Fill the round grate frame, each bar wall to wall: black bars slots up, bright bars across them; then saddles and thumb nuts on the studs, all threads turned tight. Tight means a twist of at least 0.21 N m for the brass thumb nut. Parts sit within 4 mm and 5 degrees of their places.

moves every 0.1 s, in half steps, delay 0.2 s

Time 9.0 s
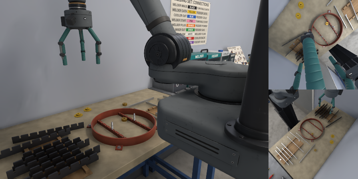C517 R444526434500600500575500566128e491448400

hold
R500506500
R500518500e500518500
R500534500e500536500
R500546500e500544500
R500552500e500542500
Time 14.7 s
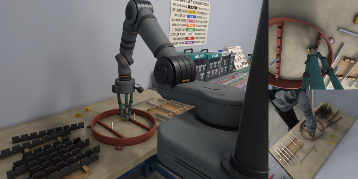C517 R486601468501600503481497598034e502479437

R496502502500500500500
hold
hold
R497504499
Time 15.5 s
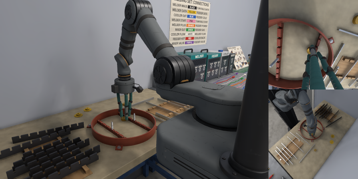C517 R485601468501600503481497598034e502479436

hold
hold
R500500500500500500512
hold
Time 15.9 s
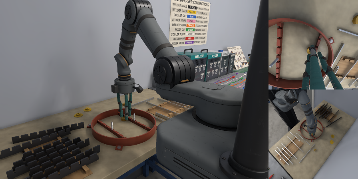C517 R485601468501600503481497598034e502479437

hold
hold
hold
hold
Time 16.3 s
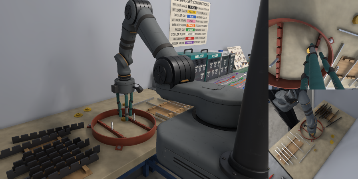C517 R485601468501600503481497598046e502479437

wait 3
R494488492495502503493
R489480485493510503500
R490484489496534502500
R493494494500560500500
R494498496500570500500
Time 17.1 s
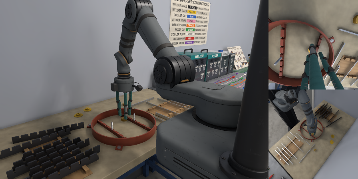C517 R484598466500600500485500599040e502478436

R496500495500572500500
R496500495500572500500
R494500496500570500500
R495498498500562500500
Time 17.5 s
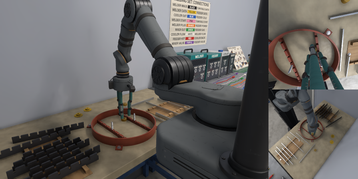C517 R483598465500600500534500594039e501477434

R495498498500548500500
R497500499500526500500
hold
hold
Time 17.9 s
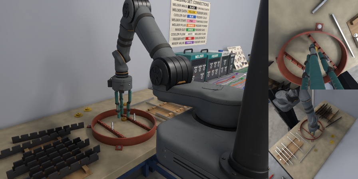C517 R482597465500600500573500569039e500478432

hold
R502500499500500500500
hold
R500500500
hold
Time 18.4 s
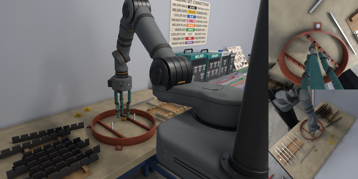C517 R482597464500600500575500566039e500478432

hold
hold
hold
R499500498
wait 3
R500508500
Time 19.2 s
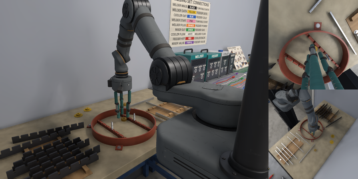C517 R481597464500600500575500566039e500478432

R499518498
R497520499
R500516500
R500514500
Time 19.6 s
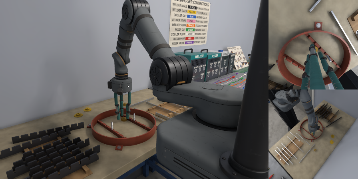C517 R481600464500600500575500566039e499479433

R500514500
R500510500
hold
hold
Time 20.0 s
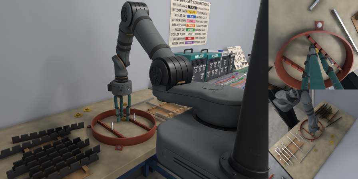C517 R481603464500600500575500566039e498481434

R500500500500500500461
R500500500
hold
hold
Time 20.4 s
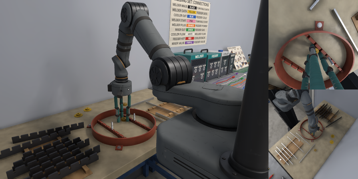C517 R481603464500600500575500566036e498481435

hold
hold
hold
hold
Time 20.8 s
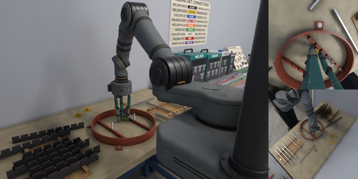C517 R481603464500600500575500566034e498481435

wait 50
R499490498
R499480498
R496478497
R496482497
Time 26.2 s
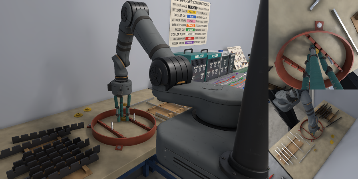C517 R481602464500600500575500566034e498481434

R498490501
hold
hold
hold
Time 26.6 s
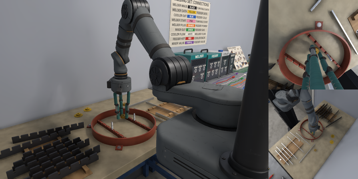C517 R481599464500600500575500566034e499479432

hold
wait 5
R500476500
R497452504
R488442526
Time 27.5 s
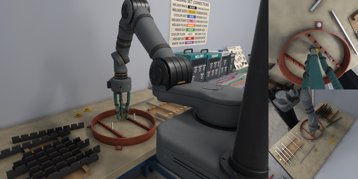C517 R481598464500600500575500566034e499479432

R476448553
R463470577
R457494593
R454506596
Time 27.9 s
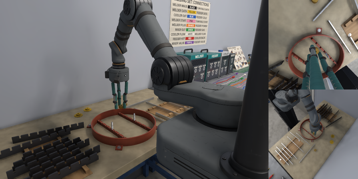C517 R477586472500600500575500566034e501476431

R456516591
R470544563
R486572531
R493568510
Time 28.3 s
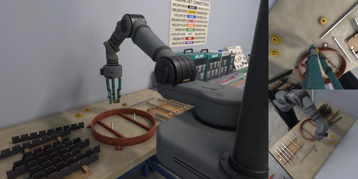C517 R468589491501600499575500566034e497491444

R499546503
R500522500503500501500
R500506500
hold
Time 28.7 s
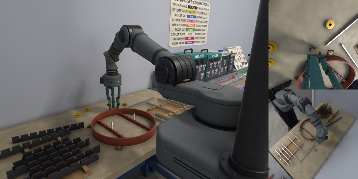C517 R467601493500600500575500566034e495501449

hold
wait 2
R500504500
R500508500
R500510500
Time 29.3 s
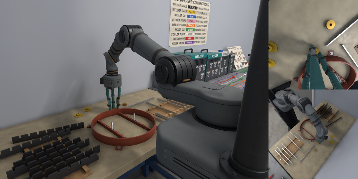C517 R466602493500600500575500566034e494501449

R500508500
R500508500
R500500500
hold
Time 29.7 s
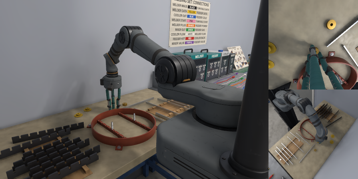C517 R466603493500600500575500566034e494502449

hold
hold
hold
hold
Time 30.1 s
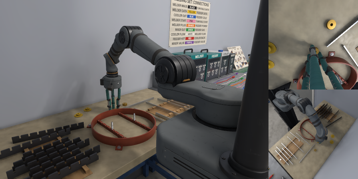C517 R466603493500600500575500566034e494502449

hold
R499500498500500500515
hold
hold
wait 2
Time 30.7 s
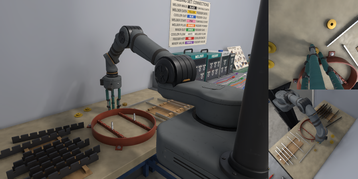C517 R466603493500600500575500566043e494501449

hold
hold
hold
R501500502
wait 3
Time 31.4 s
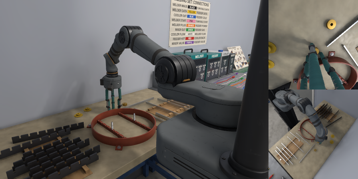C517 R466603493500600500575500566049e494502449

R500476500
R499450498500500500479
R494428487500498500500
R485420474500496500500
R467444445499492498500
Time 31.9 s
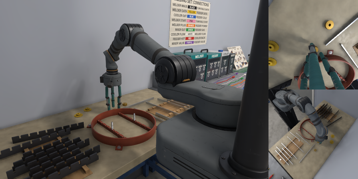C517 R466598493500600501575500566048e495498448

R453478418499486498500
R445496406499484498500
R448500407499486498500
R451500408498486501500
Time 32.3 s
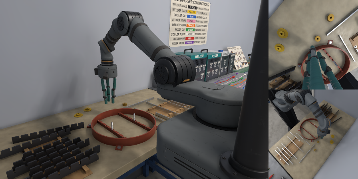C517 R460586482500600501571500571028e492488439

R451500408498486501500
R448500407499484498500
R447500406499484498500
R450500406498486501500
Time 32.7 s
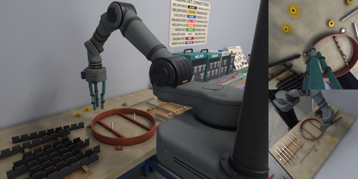C517 R449586461499600501562500578028e485482426

R451498408498486501500
R449500409500486500500
R448500407500486500500
R449500409500484500500
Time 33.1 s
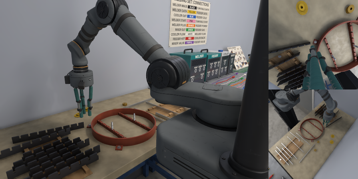C517 R437586441500600500553500585028e478480413

R449500409499484498500
R449500409497486499500
R449502409498486501500
R453502414501486502500
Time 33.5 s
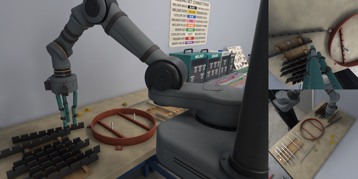C517 R426586420500600501543499591028e471480400

R457504423501488502500
R470514446498492501500
R482522471498494501500
R491516491
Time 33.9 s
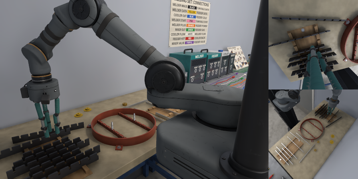C517 R415586401500600501533499594028e464483389

hold
hold
R503500501
hold
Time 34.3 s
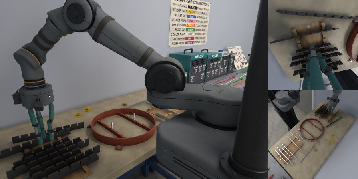C517 R413589397500600500531500595028e462485387

hold
hold
hold
hold
R500512500500502500500
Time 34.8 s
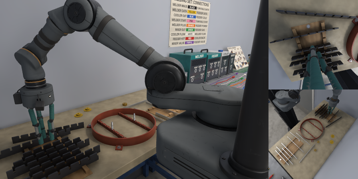C517 R413589397500600500531500595028e462485387

R503524501
R504530500499502498500
R503528501
R500522500
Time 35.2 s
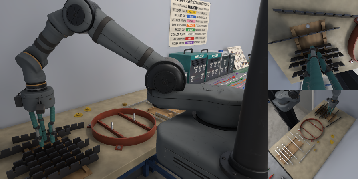C517 R414593397500600500532500595028e462486387

R500520500
hold
hold
R500500500
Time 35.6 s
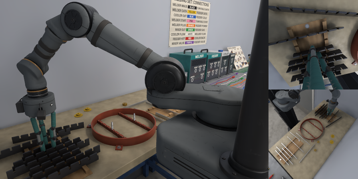C517 R414598397501600500532500595028e460489388

R500500500500500500472
hold
hold
hold
hold
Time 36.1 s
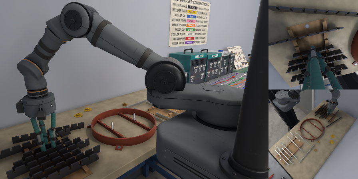C517 R414598397500600500532500595022e460489388

hold
hold
hold
hold
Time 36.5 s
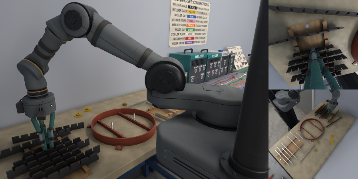C517 R414598397501600500532500595011e460489388

hold
R500476500
R501452502
R512432516
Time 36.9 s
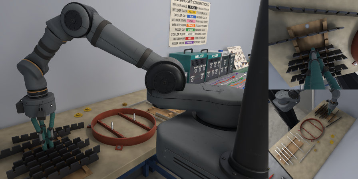C517 R414598397501600500532500595010e460489388

R527430534
R543454559500500500500
R557484579
R562500586
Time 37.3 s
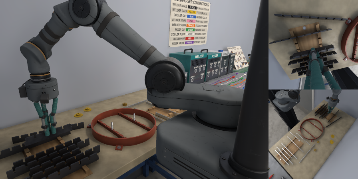C517 R418584403500600500532500595010e466481389

R563500588
R562498586
R563498583
R562500586
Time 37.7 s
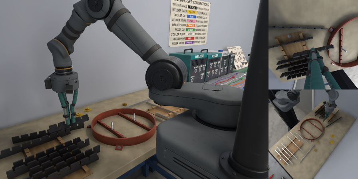C517 R431583422500600500532500595010e475476400

R562500586
R562498586
R562498586
R562500586
